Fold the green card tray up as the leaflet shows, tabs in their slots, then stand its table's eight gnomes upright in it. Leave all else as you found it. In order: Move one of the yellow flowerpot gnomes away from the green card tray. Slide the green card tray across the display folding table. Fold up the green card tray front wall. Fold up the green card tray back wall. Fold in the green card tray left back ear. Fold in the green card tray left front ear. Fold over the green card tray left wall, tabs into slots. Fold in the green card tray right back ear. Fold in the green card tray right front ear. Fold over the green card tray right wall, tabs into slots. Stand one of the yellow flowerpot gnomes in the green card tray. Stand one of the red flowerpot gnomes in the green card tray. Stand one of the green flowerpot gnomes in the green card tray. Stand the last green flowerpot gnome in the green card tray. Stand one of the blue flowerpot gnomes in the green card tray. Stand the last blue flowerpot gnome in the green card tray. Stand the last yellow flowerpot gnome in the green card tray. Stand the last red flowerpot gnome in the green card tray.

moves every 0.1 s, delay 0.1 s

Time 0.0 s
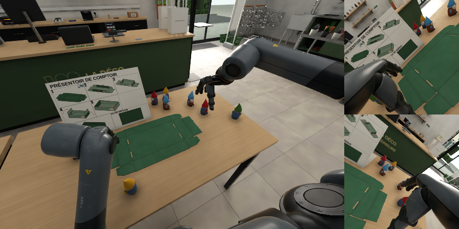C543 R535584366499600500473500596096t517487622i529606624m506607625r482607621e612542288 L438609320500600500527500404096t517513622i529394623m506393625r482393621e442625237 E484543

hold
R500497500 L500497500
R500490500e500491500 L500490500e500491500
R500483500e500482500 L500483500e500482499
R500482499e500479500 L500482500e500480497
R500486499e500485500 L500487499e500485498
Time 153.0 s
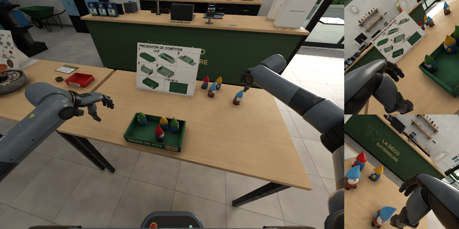C548 R605612408502599510521490597062t516508624i527586625m506586625r484586621e605565289 L421609352504599510463510408062t517493624i527414625m506414624r484413621e378585244 E500548

hold
R498516499t500504500i500495500m500495500r500495500
R497531498
R497536498t500504500m500495500r500495500
R499530499t500504500i500495500m500495500r500495500
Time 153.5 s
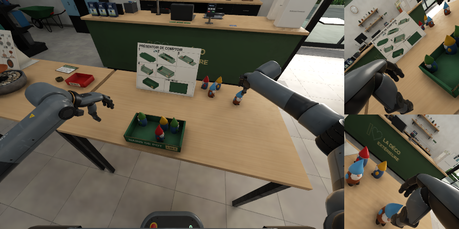C548 R604620408502599510521490597054t516511624i527581625m506582625r484582621e604568289 L422609352504599510463510408062t517493624i527414625m506414624r484413621e378585244 E500548

R499528499t500504500i500495500m500495500r500495500
R500524499t500504500i500495500m500495500r500495500e496507501
R500515499t500504500i500495500m500495500r500495500
Rt500504500i500495500m500495500r500495500
R500500500t500504500i500495500m500494500r500495500
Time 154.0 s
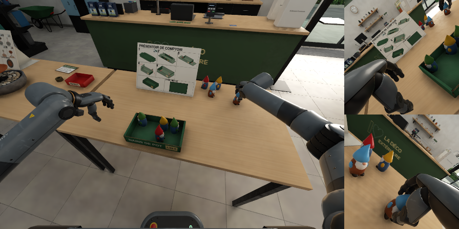C548 R604632407502599510521490597042t517516624i526574625m506575625r485575621e602573289 L422609351504599510463510408062t517493624i527414625m506414624r484413621e378585244 E500548

Rt500499500i500495500m500494500r500495500
Rt500503499i500498499m500499499r500495500
Rt501511499i500496499m500499499
Rt502518497i500495499m500498499
Rt501517497i499493499m500496499
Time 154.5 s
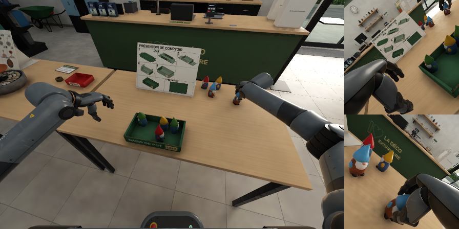C548 R604632407502599510521490597038t517517624i526572624m506573625r486568621e602573289 L422609352504599510463510408062t517493624i527414625m506414624r484413621e378585244 E500548

Rt501517497i499490498m500493498r500498500
Ri499489498
Rt502515497r500498500
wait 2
R500499499
hold
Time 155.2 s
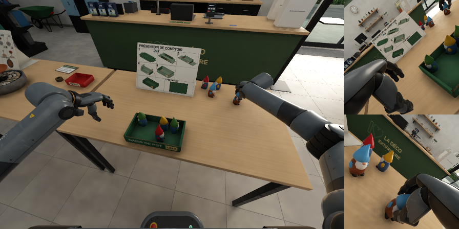C548 R604632407502599510521490597037t516519623i526571625m506572625r486565621e602573289 L422609352504599510463510408062t517493624i527414625m506414624r484413621e378585244 E500548

hold
R500499500
hold
R500487500
R499464499
R491451494500501500500
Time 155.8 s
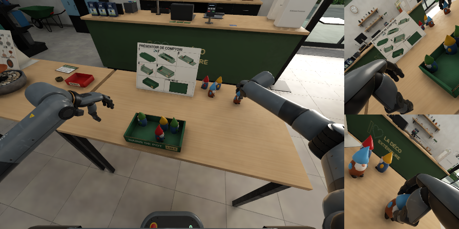C548 R604628407502599510521490597037t516518623i526571625m506572625r486565621e603572289 L421609351504599509463510408062t517493624i527414625m506414624r484413621e378585244 E500548

R479454484
R467468476500502500500
R458481471500503501500e514493485
R454489469499503501500e511495486
R453491467499502500500e507498491
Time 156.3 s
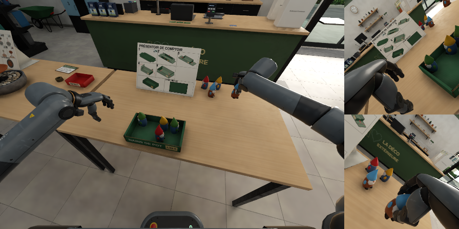C548 R589610397502599511524489596037t516518623i526571625m506572625r486565621e611566282 L421609352504599510463510408062t517493624i527414625m506414624r484413621e378585244 E500548

R453492467500502500500e504499495
R453491467500503501500
R453491468499503501500
R452492468499503501500
R452492468
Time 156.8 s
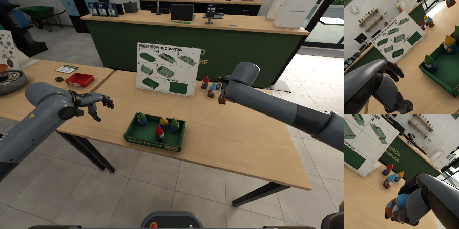C548 R564605380503599511529489595037t516518623i526571625m506572625r486565621e613566280 L422609352504599510463510408062t517493624i527414625m506414624r484413621e378585244 E500548

R453491467499502500500
R453491467499503500500e487505515
R452491468500503500500e482507519
R452492468500503500500e479508521
R452493468
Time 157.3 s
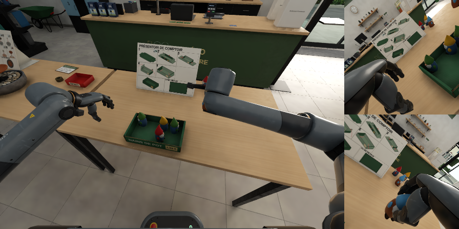C548 R539600363504599511533489594037t516518623i526571625m506572625r486565621e607569286 L422609352504599510463510408062t517493624i527414625m506414624r484413621e378584244 E500548

R453494468499502500500
R453497468499503500500
R452498467500503500500e464502525
R452499468500503501500e465486527
R456504470e467477525
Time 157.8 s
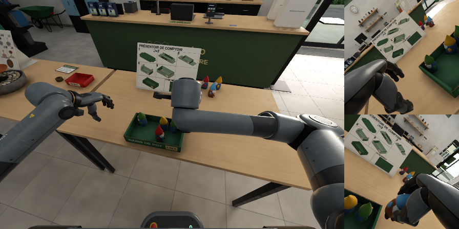C548 R513598346504599510538489592037t516518623i526571625m506572625r486565621e591574298 L422609352504599510463510408062t517493624i527414625m506414624r484413621e378585244 E500548

R461513472499502500500e467477522
R472528480e476481515
R487544491e488483508
R498553498e495487504
R502554500e497500501
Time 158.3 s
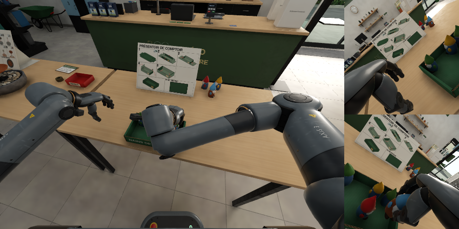C548 R498613336505599510541489591037t516518623i526571625m506572625r486565621e577563308 L422609352504599510463510408062t517493624i527414625m506414624r484413621e378585244 E500548

R501545500e496511499
R500532500e498513498
R500519499e499507499
Re500504499
hold
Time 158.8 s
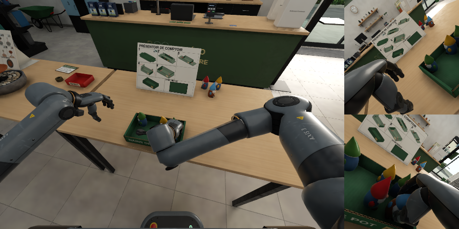C548 R498631335504599510541489591037t516519623i526571625m506572625r486565621e575566308 L422609352504599510463510408062t517493624i527414625m506414624r484413621e378585244 E500548

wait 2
Rt501508499i500495499m500497499
R500499500t499500500i500499500m500499500
R500498500t500499500i500501500m500501500r500501500
R500497500t500499500i500502500m500502500r500502500
R500494500t501499500i500503500m500503500r500503500
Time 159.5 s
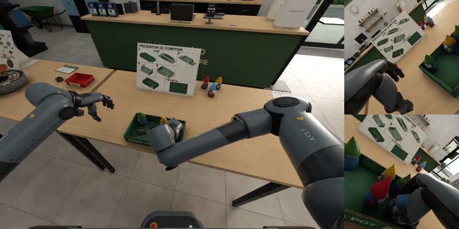C548 R498631335504599510540489591039t516516624i526572625m506573625r486565621e575566308 L422609352504599510463510408062t517493624i527414625m506414624r484413621e378585244 E500548

R500488500t500498500i500503500m500503500r500504500
R500470500t500493500i501509500m500508500r499511500e504486502
R503454501t500491500i501511500m500511500r498518500e505468504
R514453502500496500500t501493500e517458499
R526462505499492500500e535463489
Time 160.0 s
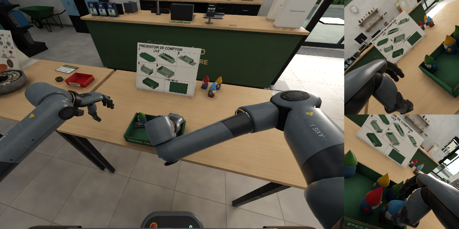C548 R499618336504599510540489591054t516511624i527581625m506581625r485577621e577559309 L422609352504599510463510408062t517493624i527414625m506414624r484413621e378585244 E500548

R541478508499488500500
R551493509500486500500
R556500509500484500500
R556501510500484499500
R554501510500484500500
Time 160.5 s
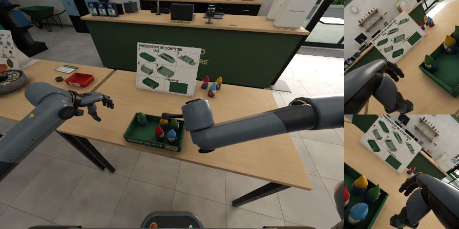C548 R520608340501599510519490598062t517507624i527585625m506586625r484586621e604546293 L421609351504599510463510408062t517493624i527414625m506414624r484413621e378584244 E500548

R554501510500484500500
R555501511500484500500
R556501511499484500500
R555502511499484500500
R555502511500484500500
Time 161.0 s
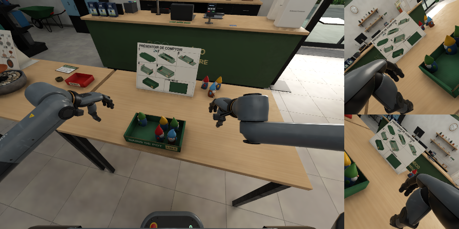C548 R550609346499599510488490599062t517507624i527585625m506586625r484586621e622537261 L421609352504599510463510408062t517493624i527414625m506414624r484413621e378585244 E500548

R554501511500484501500
R551501510500485501500
R533500507500491500500
hold
R500499501
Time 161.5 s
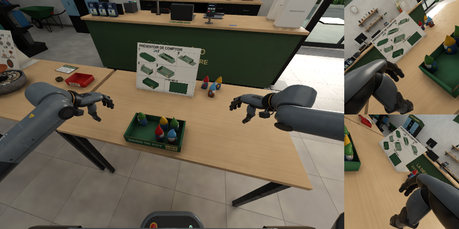C548 R576609351495599510464489593062t517507624i527585625m506586625r484586621e623531248 L421609352504599510463510408062t517493624i527414625m506414624r484413621e378585244 E500548

hold
B500500501
B505500509
B515500525
R499501502500499500500 L499501501 B526501544
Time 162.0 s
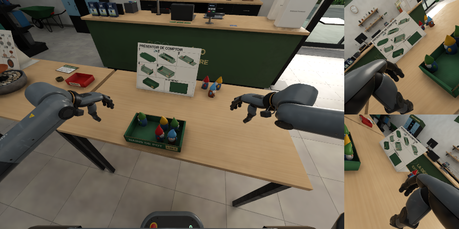C548 R576609351496599510464490593062t517507624i527585625m506586625r484586621e623531248 L421609352504599510463511408062t517493624i527414625m506414624r484413621e378585245 E500548

L497503503 B533502559
R497502504 B537502565
B536502561
B531502551
B522501537
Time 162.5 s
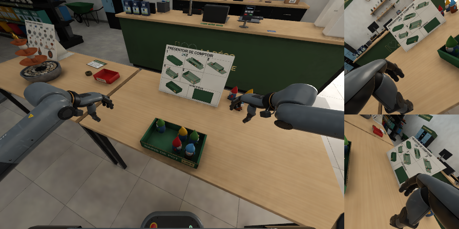C548 R576609351496599509463490592062t517507624i527585625m506586625r484586621e623531247 L421609351504599509463510408062t517493624i527414625m506414624r484413621e378584243 E500548

R501499497 B511500518
L502498498
R503498496
hold
L500501501
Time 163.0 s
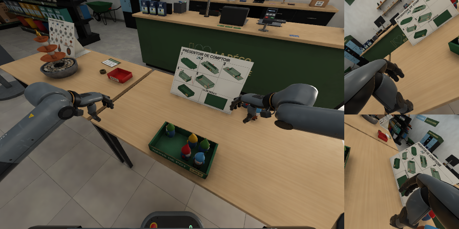C548 R576609351496599509463490592062t517507624i527585625m506586625r484586621e623531248 L421609352504599510463511408062t517493624i527414625m506414624r484413621e378584244 E500548

hold
hold
hold
hold
hold
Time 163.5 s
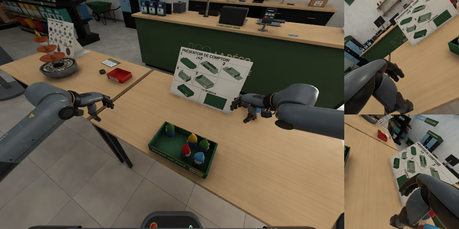C548 R577609351496599509463490592062t517507624i527585625m506586625r484586621e623531248 L422609352504599510463510408062t517493624i527414625m506414624r484413621e378585244 E500548

R520501513500512500500
R540503526500524500500
R548504531500529500500
R548504531500530500500
R547503531501530499500
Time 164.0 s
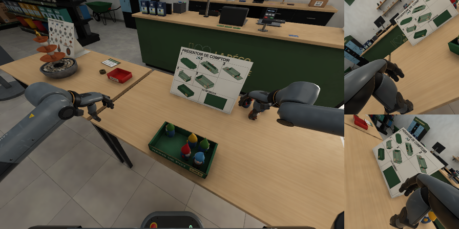C548 R590610359498600510490490599062t517507624i527585625m506586625r484586621e623533251 L421609352504599510463510408062t517493624i527414625m506414624r484413621e378585244 E500548

R547503531501530499500
R548503531501530499500
R545503529501528499500
R528502518500518499500
R510500507
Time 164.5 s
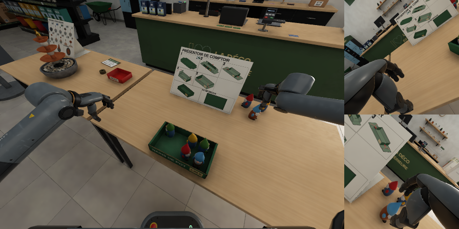C548 R615612375504599509542490590062t517507624i527585625m506586625r484586621e622539263 L421609351504599510463510408062t517493624i527414625m506414624r484413621e378584244 E500548

hold
hold
hold
hold
R501501500
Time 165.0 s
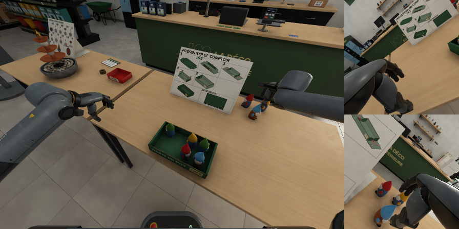C548 R618612377505599509547490587062t517507624i527585625m506586625r484586621e621540265 L421609352504599510463510408062t517493624i527414625m506414624r484413621e378585244 E500548

R501501500
hold
hold
R499516501t500504500i500498500m500497500r500497500e498502506
R498531502t500506500i500496500m500495500r500495500
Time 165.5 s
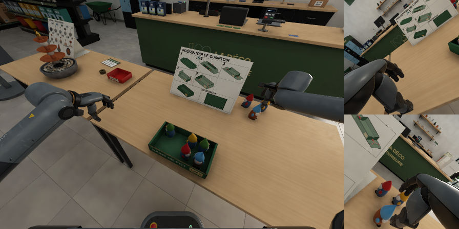C548 R618613377505599509547490587062t517507624i527585625m506586625r484586621e621540265 L421609352504599510463510408062t517493624i527414625m506414624r484413621e378584244 E500548

R498534502t500506500m500495500
R499531501t500505500i500496500m500495500r500495500
R499527500t500504500i500495500m500495500r500495500
R500524499t500504500i500495500m500495500r500495500
R500515500t500499500i500495500m500494500r500495500
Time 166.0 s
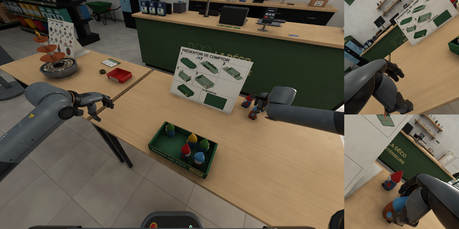C548 R618629378505599509548490587047t517515624i526579625m506579625r485578621e620546270 L421609351504599510463510408062t517493624i527414625m506414624r484413621e378584244 E500548

Ri499495500m500494500r500495500
R500500500i499494500m500494500r500495500
Ri499494500m500494500r500495500
Ri499494500m500494500r500495500
Ri499494500m500494500r500495500
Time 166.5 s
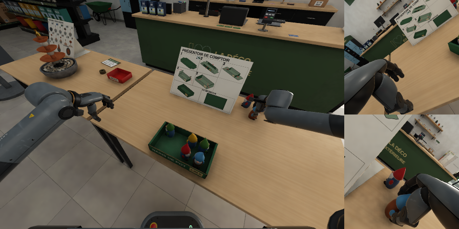C548 R618632378505599509548490587040t517513624i526571625m506570625r485571621e620548271 L421609352504599510463510408062t517493624i527414625m506414624r484413621e378584244 E500548

Ri499494500m500499500r500495500
Ri499494500r500495500
Rt500504500i500498499m500498499r501494500
Rt500510499i500496498m500496498r501494500
Rt501516498i500493497m500494498
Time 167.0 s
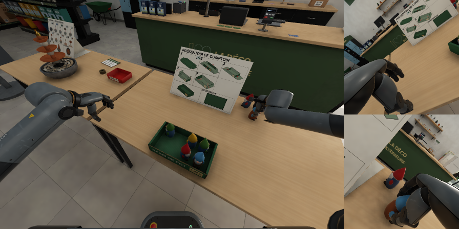C548 R618632378505599509548490587038t517512624i525565625m506567625r486563621e620548270 L421609352504599510463510408062t517493624i527414625m506414624r484413621e378584244 E500548

Rt501517498i499492498
R500499500t501517498i499492498m500494499
Ri499491498
Rm500493498
hold
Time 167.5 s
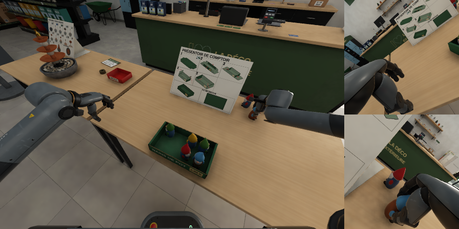C548 R618632378505599509548490587035t517514624i525565625m506567625r486559621e620548270 L421609351504599510463510408062t517493624i527414625m506414624r484413621e378584244 E500548

Rt502517498
Rt502518498
R499487499
R499464499
R490451496
R476454491
R462467486500500500500
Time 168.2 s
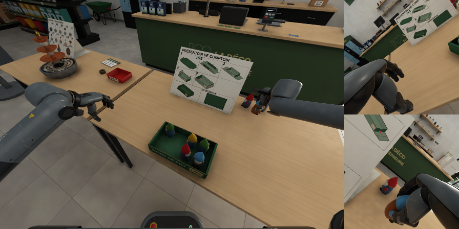C548 R615617376505599509547489587035t517514624i525565625m506567625r486559621e621543267 L421609351504599510463510408062t517493624i527414625m506414624r484413621e378584244 E500548

R453479483e500489495
R449487481e498492501
R447489481
R446490481
R446491481
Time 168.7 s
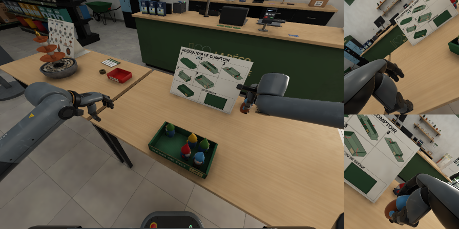C548 R589607367505599509548489587035t517514624i525565625m506567625r486559621e621538265 L421609352504599510463510408062t517493624i527414625m506414624r484413621e378584244 E500548

R446490481
R447490481
R447490480e491501521
R447490481500500500500e488500525
R447490481e484502529
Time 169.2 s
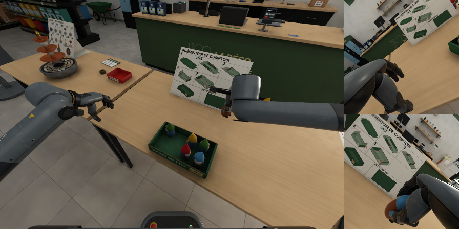C548 R561602357505599509547489587035t517514624i525565625m506567625r486559621e618539273 L421609351504599510463510408062t517493624i527414625m506414624r484413621e378585244 E500548

R447492481e480503532
R447493481
R448496481
R448497481
R447499481e462507535
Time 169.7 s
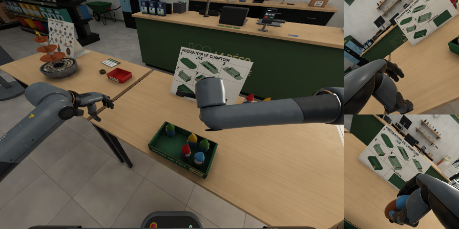C548 R532599347505599509548489587035t517514624i525565625m506567625r486559621e606541290 L421609351504599510463510408062t517493624i527414625m506414624r484413621e378584244 E500548

R447499481e458504533
R447499481e452497530
R447499481e448481525
R447500480e444472520
R451504481e443469513
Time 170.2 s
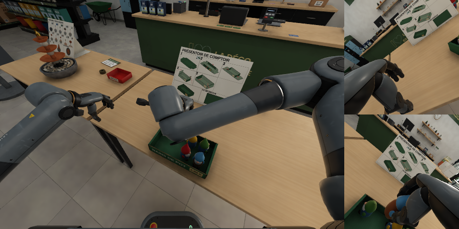C548 R503598336506599509548490587035t517514624i525565625m506567625r486559621e582540307 L421609351504599509463510408062t517493624i527414625m506414624r484413621e378584244 E500548

R456513484e446478508
R469528489e459500506
R486543495500499501500
R498552499
R502554500
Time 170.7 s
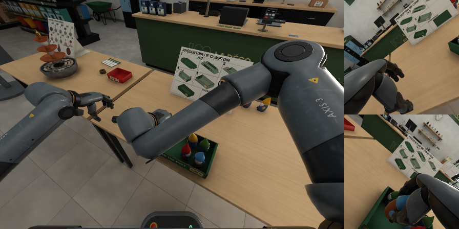C548 R487613330506599509547489587035t517514624i525565625m506567625r486559621e558535312 L422609352504599510463510408062t517493624i527414625m506414624r484413621e378584244 E500548

R502546500e491525502 L501500500
R500533499e493516501
R500518499
R501507500
hold
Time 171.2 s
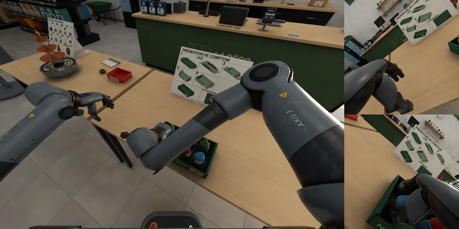C548 R487631330505599509547489587035t517514624i525565625m506567625r486559621e554546313 L422609352504599510463510408062t517493624i527414625m506414624r484413621e378584244 E500548

hold
hold
Rt501509499i500495499m500496499
Rt501500500i500499500m500499500
R500498500t500499500i500501500m500501500r500501500
R500497500t500499500i500502500m500502500r500502500
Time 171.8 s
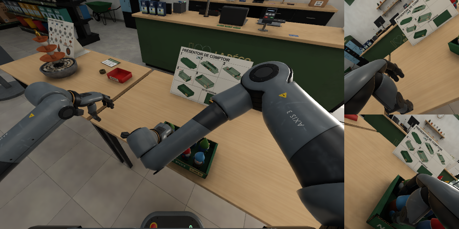C548 R487631330505599509547490588036t517513624i525566625m506567625r486559621e554546313 L422609352504599510463510408062t517493624i527414625m506414624r484413621e378584244 E500548

R500494500t500499500i500503500m500503500r500503500
R500487500t500498500i500503500m500503500r500504500
R501470500t500494499i501512499m500511499r499509500
R503456501t500491499i502517499m500514499r498521500e512475498
R514456505t500493500i501515500m500514500e520471495 L500499499
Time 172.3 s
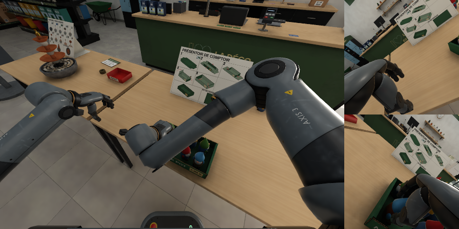C548 R487624330505599509547490587045t517510624i526571625m506573625r486565621e556543313 L422609352504599510463510408062t517493624i527414625m506414624r484413621e378584244 E500548

R527465510t500498500m500508500r499515500e534477493
R540481516t500503500e544487490
R548494520e547489486
R552501520 L501500501
R551501520
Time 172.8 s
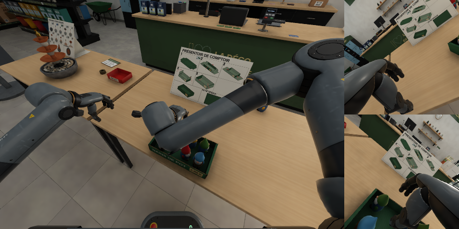C548 R503610337505599509547490588063t517506623i527586625m506586625r484585621e574532309 L421609351504599510463510408062t517493624i527414625m506414624r484413621e378585244 E500548

R550501520
R551501520e539496475
R551501521500501500500e536495473
R550501521e533497472
R550501521e529498472
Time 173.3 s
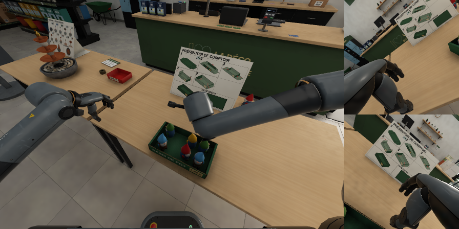C548 R530610348505599509547490587063t517507623i527586625m506586625r484586621e597530296 L422609352504599510463510408062t517493624i527414625m506414624r484413621e378585244 E500548

R551501521
R551501521500500500500
R551501521
R550501521
R550501521e512498480
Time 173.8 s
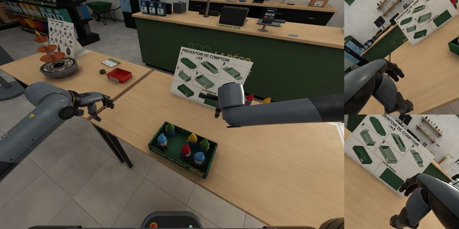C548 R558611360505599509547490587063t517507623i527586625m506586625r484586621e611531281 L422609352504599510463510408062t517493624i527414625m506414624r484413621e378584244 E500548

R551500520
R551500520
R551501521
R551501521
R551501521
